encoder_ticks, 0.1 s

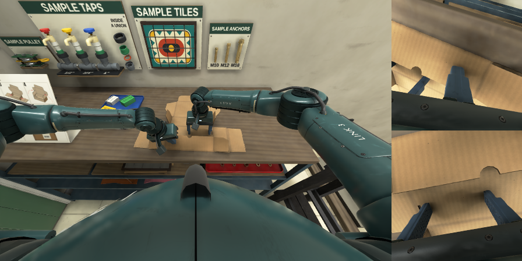R joints 79 8 -101 65 -95 74 -121, 518 -18 815, 1 0 -100, 1 100 0, 89. L joints 81 42 -106 111 64 -52 78, 446 102 834, 26 -27 -93, 2 96 -27, 0. Torso joints 392. Base. Head 0 50. Camera 100 0 1316, 65 0 -76, 0 -100 0
2948,2142,896,2791,967,2887,675,89,2969,2525,841,3306,2771,1451,2941,0,392,0,0,2048,2048,2616

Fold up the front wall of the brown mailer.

2936,2136,894,2774,973,2886,656,90,2945,2503,830,3259,2773,1467,2924,0,389,0,0,2048,2048,2616
